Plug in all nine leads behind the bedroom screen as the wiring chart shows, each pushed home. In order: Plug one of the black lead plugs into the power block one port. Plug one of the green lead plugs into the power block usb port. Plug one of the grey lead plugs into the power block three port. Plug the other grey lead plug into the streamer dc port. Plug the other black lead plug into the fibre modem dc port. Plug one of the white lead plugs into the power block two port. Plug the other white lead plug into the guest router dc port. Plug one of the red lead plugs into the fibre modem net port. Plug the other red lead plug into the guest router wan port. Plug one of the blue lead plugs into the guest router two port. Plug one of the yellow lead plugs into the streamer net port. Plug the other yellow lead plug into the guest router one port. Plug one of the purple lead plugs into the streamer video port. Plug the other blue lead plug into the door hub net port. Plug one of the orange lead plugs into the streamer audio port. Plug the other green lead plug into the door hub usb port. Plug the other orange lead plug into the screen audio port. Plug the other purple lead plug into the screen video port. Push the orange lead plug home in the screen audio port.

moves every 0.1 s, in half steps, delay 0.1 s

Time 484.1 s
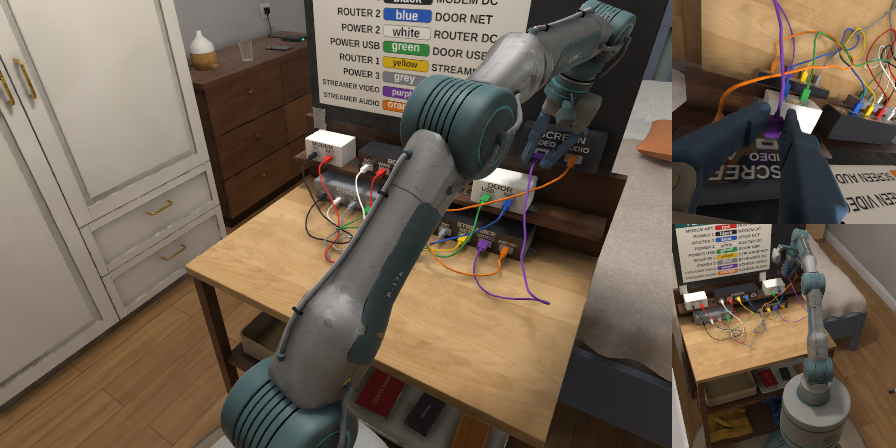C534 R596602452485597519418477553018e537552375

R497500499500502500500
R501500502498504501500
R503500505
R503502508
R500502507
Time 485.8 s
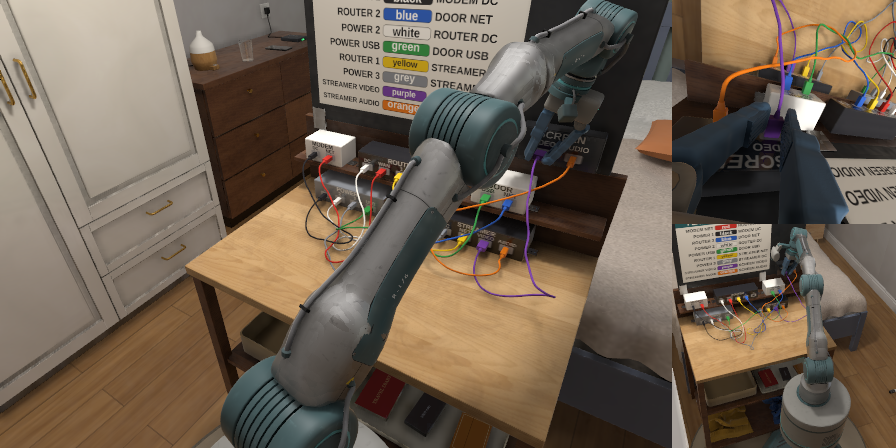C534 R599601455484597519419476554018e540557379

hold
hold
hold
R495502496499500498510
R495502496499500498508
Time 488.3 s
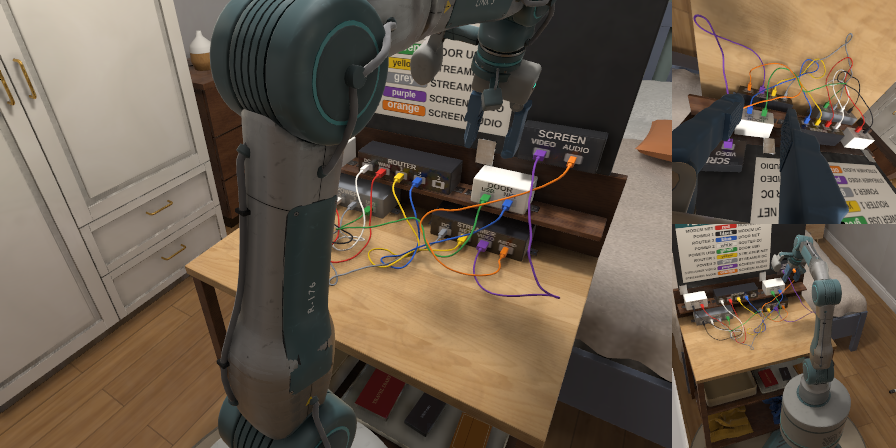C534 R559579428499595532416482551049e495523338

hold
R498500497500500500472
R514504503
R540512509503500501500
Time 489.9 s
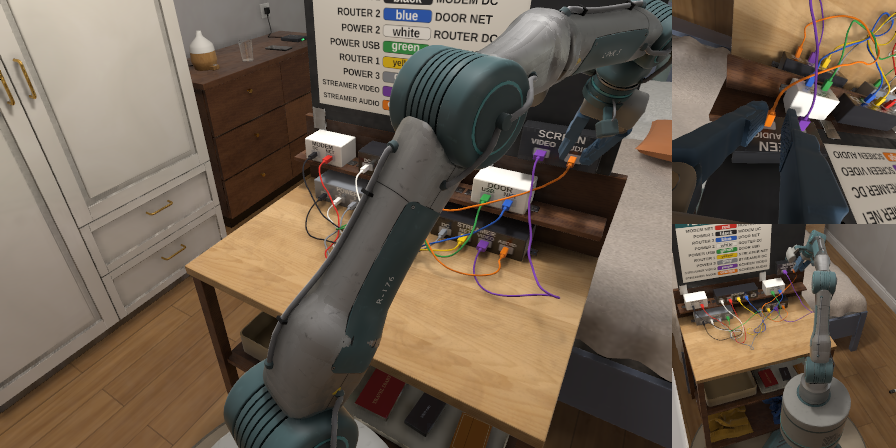C534 R609594442498591541415477547021e532541360

R504502502
hold
R499502498502500499500
hold
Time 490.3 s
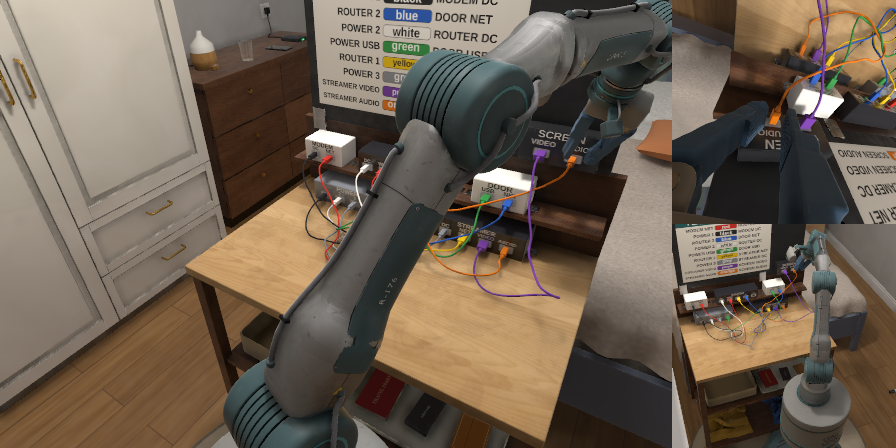C534 R611594442499591542415477547021e534542361

hold
R496500501
hold
hold
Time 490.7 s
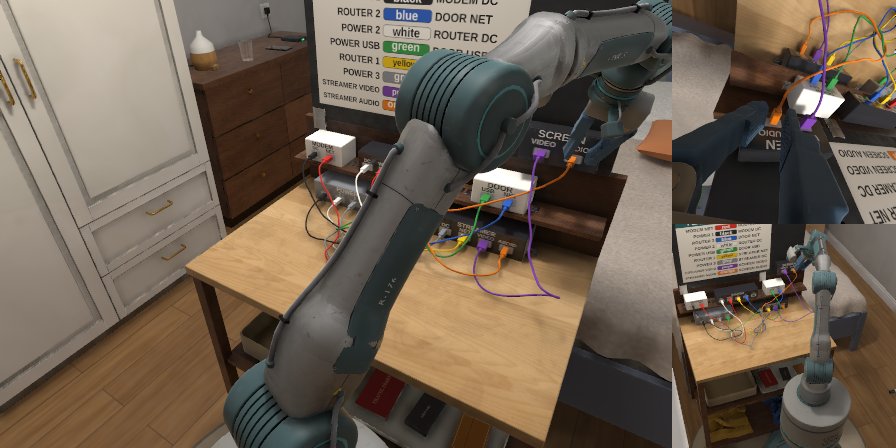C534 R611594442499591542414477546021e534542360

hold
R498510504500502500503
R497518509
R496520512
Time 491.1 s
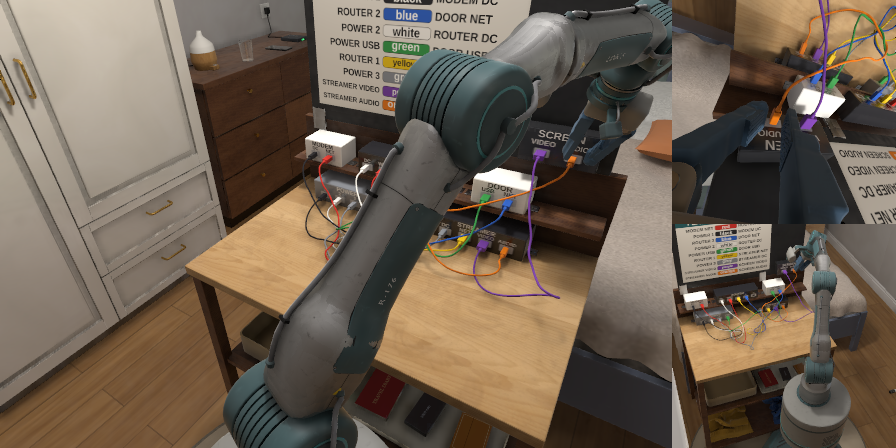C534 R611595443499591542415477547021e534542361

R497516509
R496520508
R497526509
R497526509
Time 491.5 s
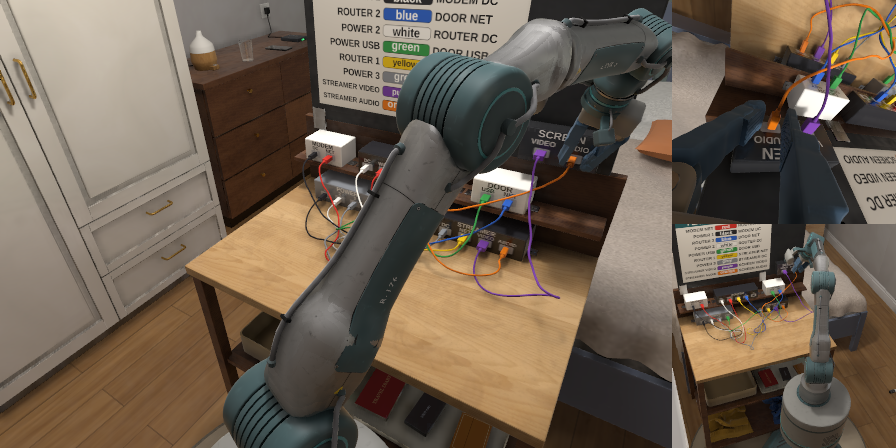C534 R611599445499591542415477547024e534543362

R497520507
R495510503
R496504501
hold
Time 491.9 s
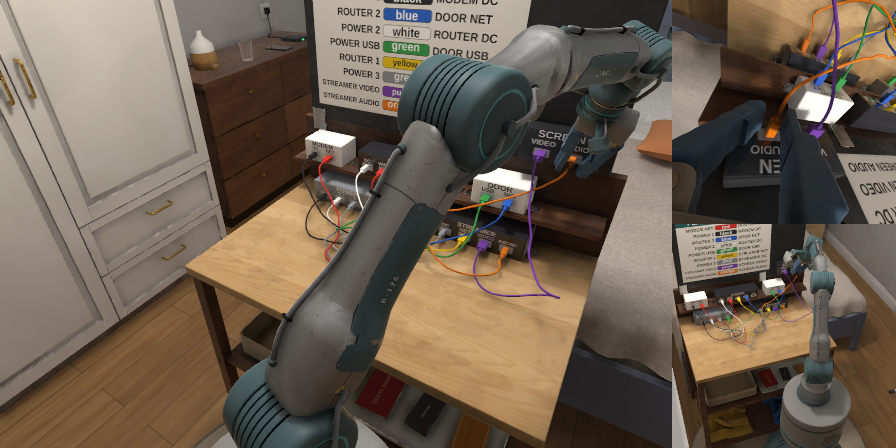C534 R611603447499591542415477547024e535543363

hold
R501502497500500500489
R504502495500500500485
hold
hold
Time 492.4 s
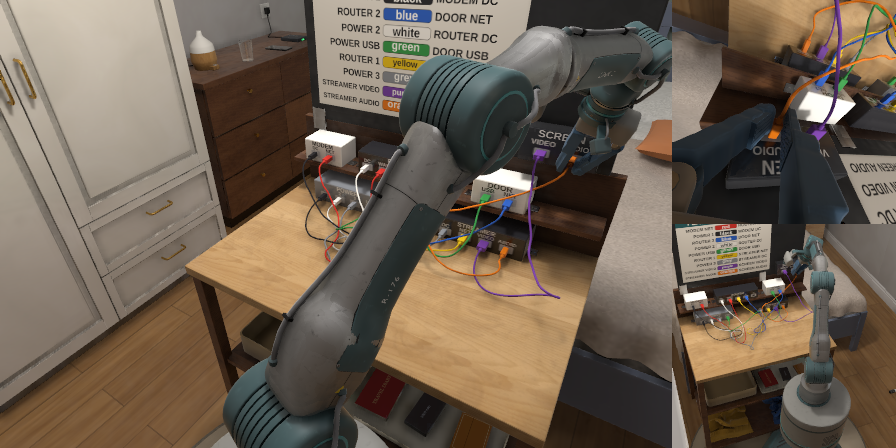C534 R612603446499591542415477547012e535544363

hold
R497500499499500498494
hold
hold
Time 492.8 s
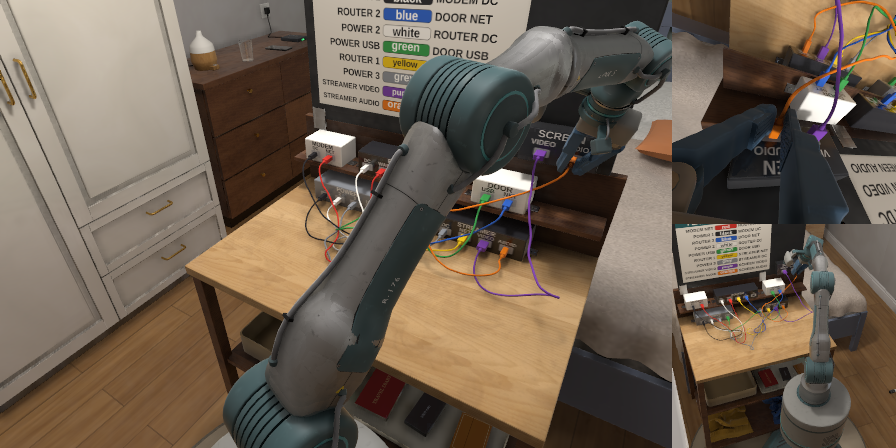C534 R612603446499591542415478548011e535544363

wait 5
R497500502
R499500506
R501500509
R502500511
R504500512
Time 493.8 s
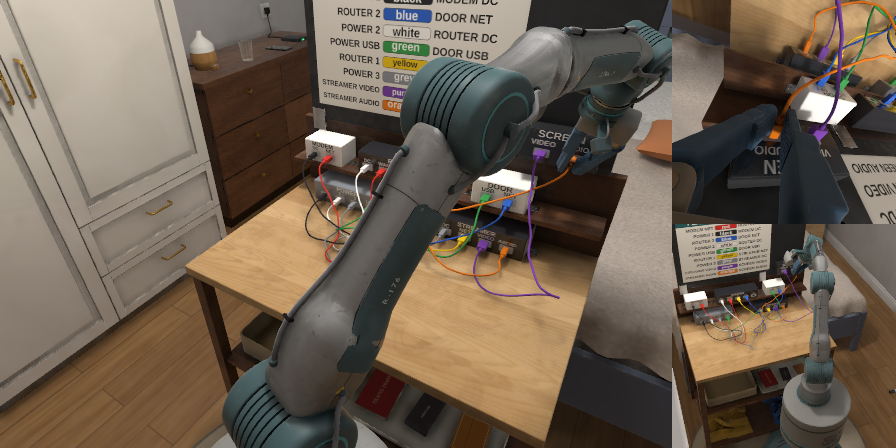C534 R612603446499591541415478548010e536545364

R505502514503498498500
hold
hold
R500502507
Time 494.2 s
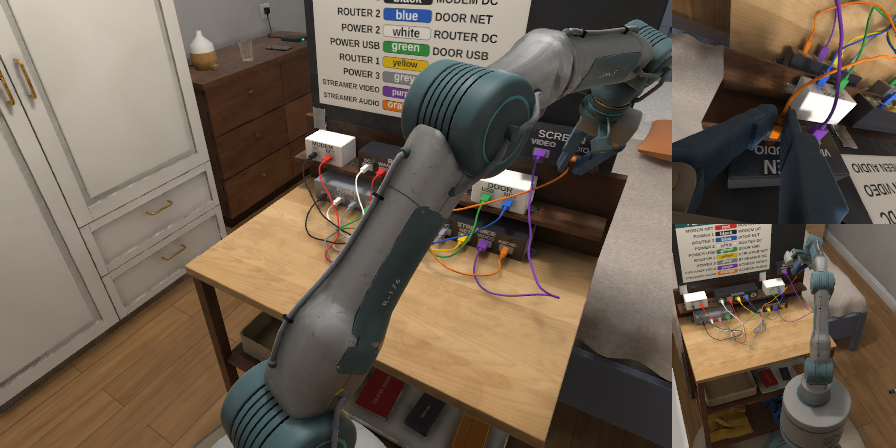C534 R612603446499591541415478548010e536545364

R497502502
hold
hold
R497500502
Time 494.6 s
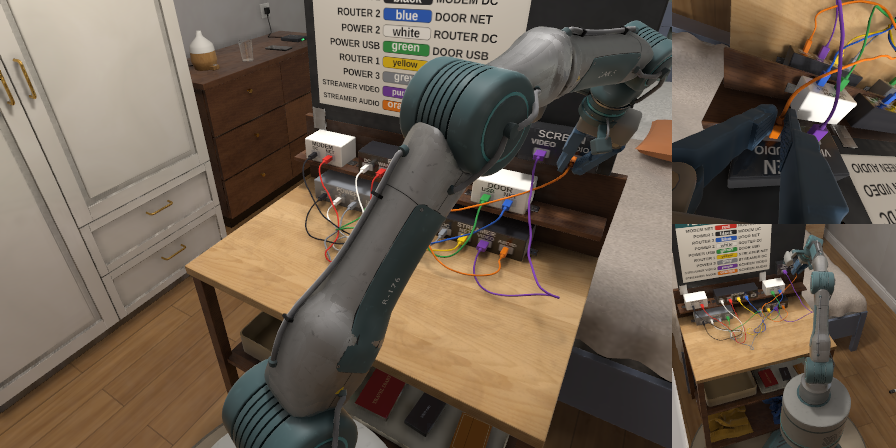C534 R612603446500591542415478548010e535544364

hold
hold
R497500502502498499510
R497500502502498499508
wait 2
R495490489500500500500
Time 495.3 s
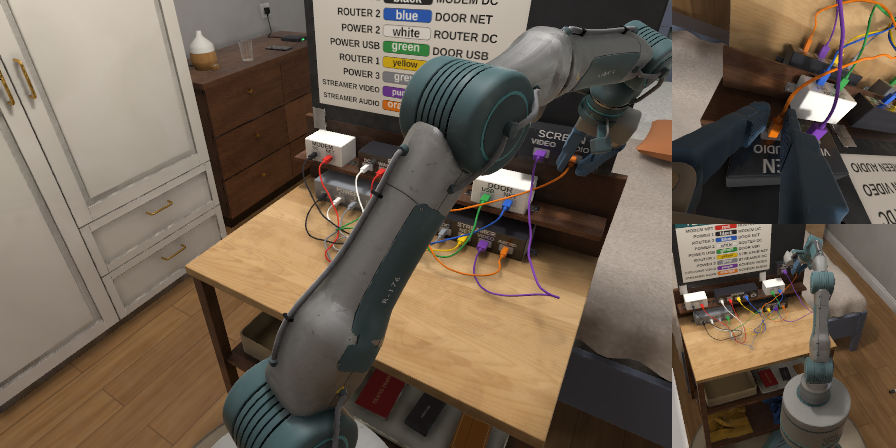C534 R612603447500591542415478547019e535544364

R490468475498500501500
R480446456
R465436437496500501500
R442438433494500502531
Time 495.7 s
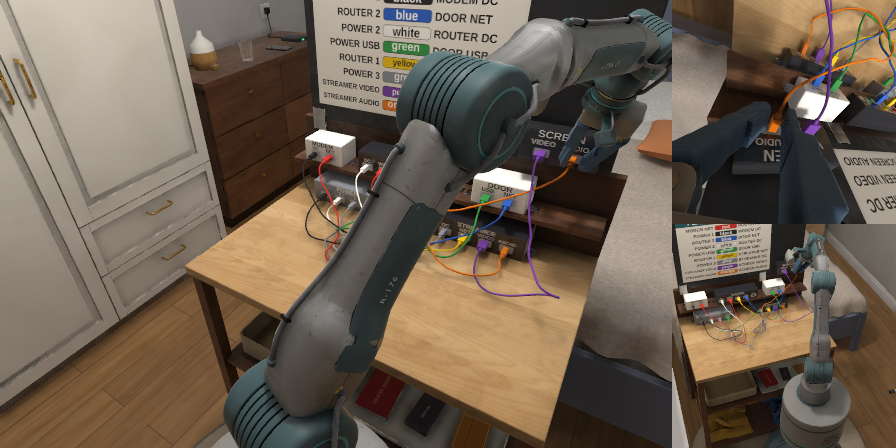C534 R610597443499591542415478547019e533541361

R424444441494500502500
R406456455494500502500
R395468470493500500500
R388478484493500500500
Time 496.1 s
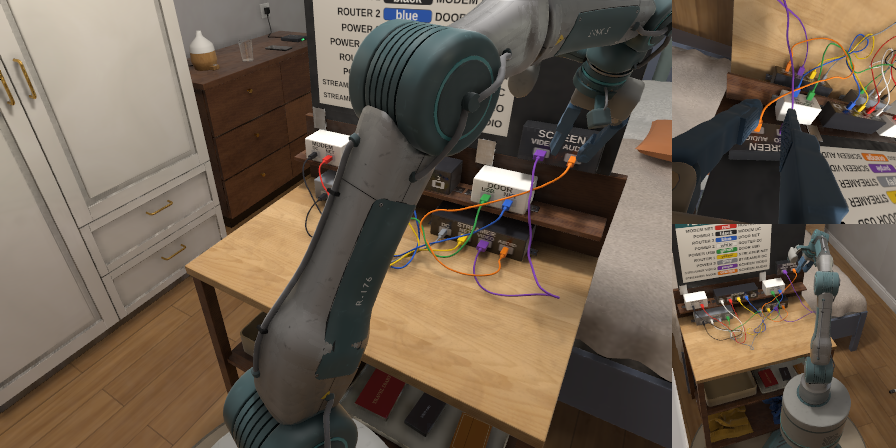C534 R596585430499592539415479548040e519531351

R385484494494500502500
R387488497495500503500
R394488497494500502500
R410490496494500502500
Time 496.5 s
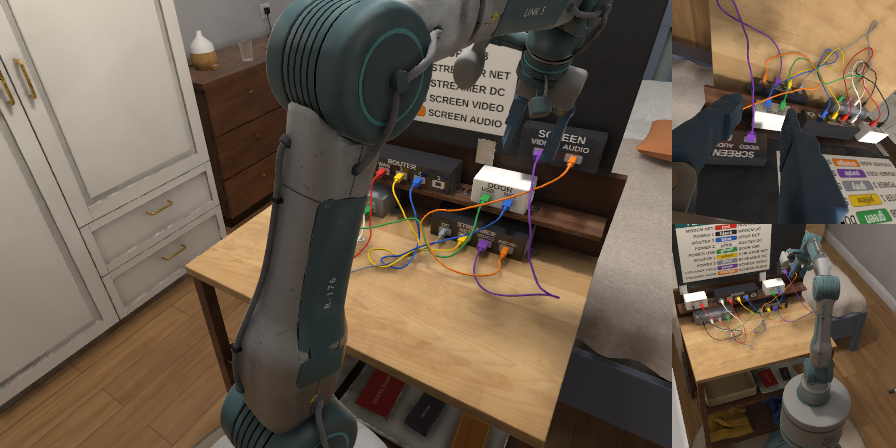C534 R574581429499594535415480550050e503525343

R433492497
R460498498
hold
hold
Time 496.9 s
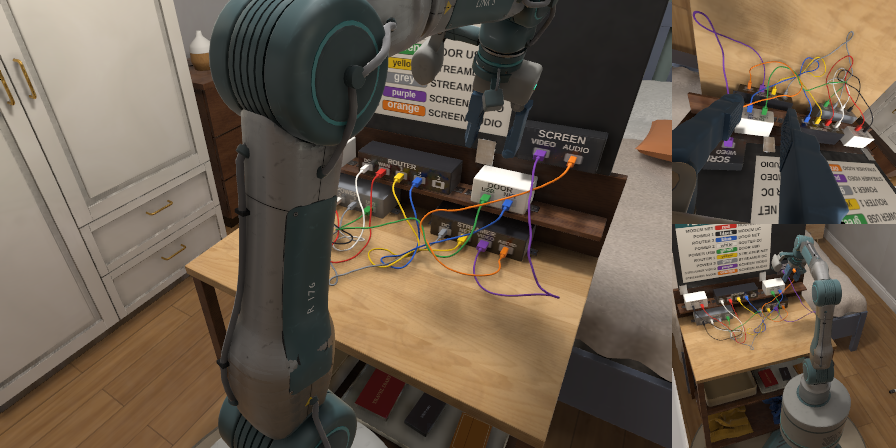C534 R560579428499595533416482550050e495523338

hold
hold
hold
hold
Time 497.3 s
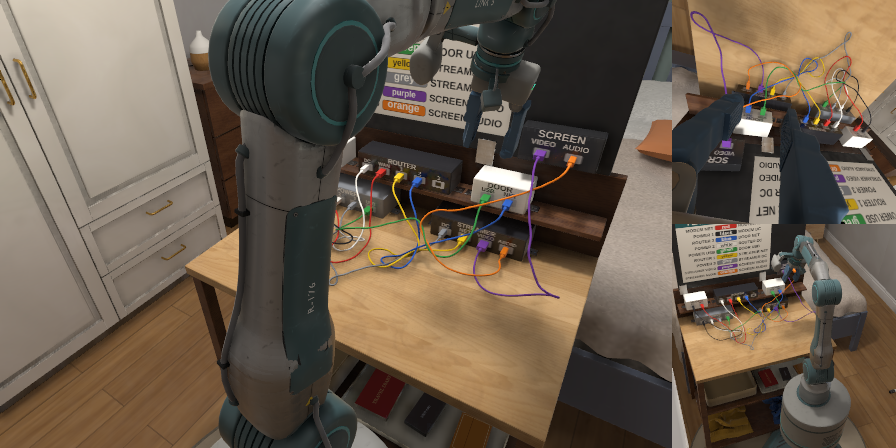C534 R559579428498595533416481550050e495523338

hold
hold
hold
hold
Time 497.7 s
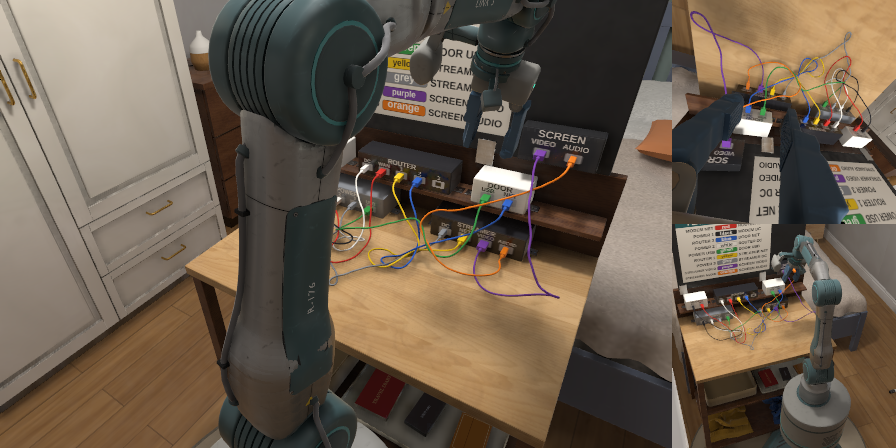C534 R559579428498595533416481550050e495523338

hold
hold
hold
hold
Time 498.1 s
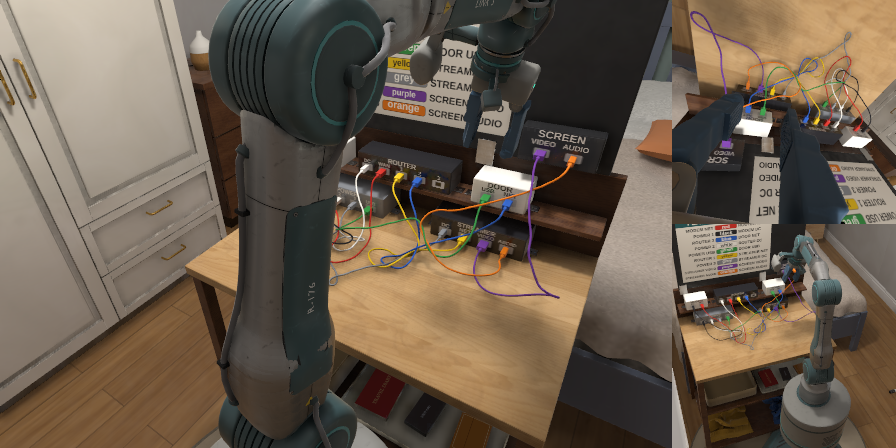C534 R559579428498595533416481550050e495523338

done
